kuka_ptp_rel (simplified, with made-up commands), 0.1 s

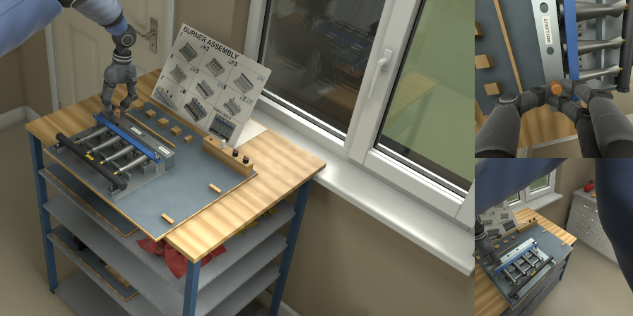R joints -21 129 -15 96 -50 38 -12, 564 -773 1000, -11 8 -99, -51 85 13, 0, tips 0 -13 174, 15 18 178, -15 -5 171. Torso joints 669. Base. Camera -1074 -880 2131, 77 -15 -62, -10 -99 12

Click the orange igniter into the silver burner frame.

PTP_REL {A1 -0.49, A2 -0.25, A3 0.20, A4 -0.11, A5 0.19, A6 -0.26, A7 0.07}
